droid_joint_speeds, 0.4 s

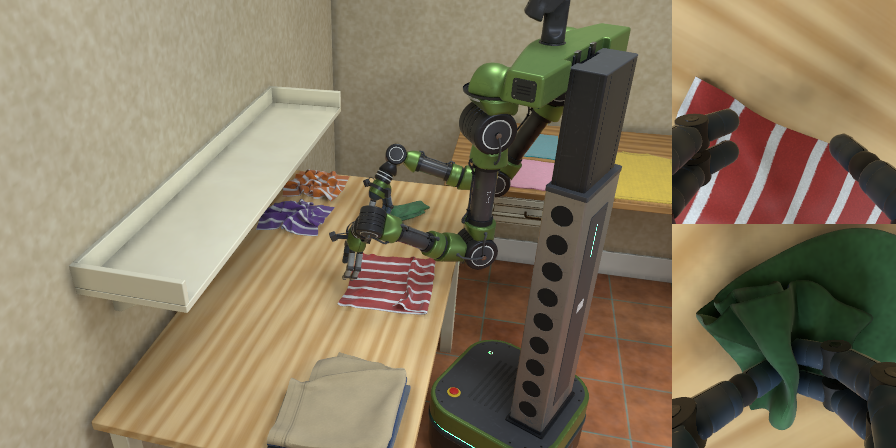R joints -28 19 87 33 -81 128, 531 95 29, 1 3 -100, -13 -99 -3, 4, tips 0 -9 140, 12 12 143, -12 12 143. L joints 54 -6 126 49 -103 99, 375 454 81, 24 11 -96, 74 -67 11, 60, tips 0 39 146, 12 -37 147, -12 -38 147. Torso joints 588. Base. Camera -659 1669 1182, 57 -64 -51, -76 -65 -2

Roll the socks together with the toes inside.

[0.02, -0.02, 0.02, 0.01, -0.02, -0.01, 1.00, 0.000, 0.009, -0.004, 0.000, -0.007, -0.002, 0.000, -0.008, -0.001, 0.00, 0.00, 0.00, 0.00, 0.00, 0.00, 0.52, 0.000, 0.000, 0.000, 0.000, 0.000, 0.000, 0.000, 0.000, 0.000, 0.000, 0.000, 0.000, 0.000]
